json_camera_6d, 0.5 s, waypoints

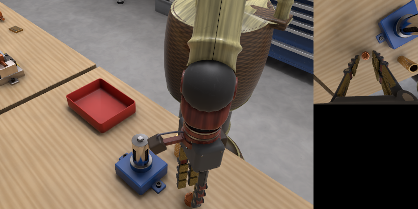R 75 180 627, -1 76 65, -29 -63 72, 40. Camera 591, 1 -75 -66
{"arm": {"position": [0.075, 0.180, 0.627], "rotation": [-0.958, 0.178, -0.224, -0.286, -0.630, 0.722], "gripper": 0.040}}

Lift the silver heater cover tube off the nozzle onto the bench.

{"arm": {"position": [0.027, 0.077, 0.581], "rotation": [-0.958, 0.180, -0.223, -0.287, -0.630, 0.721], "gripper": 0.056}}
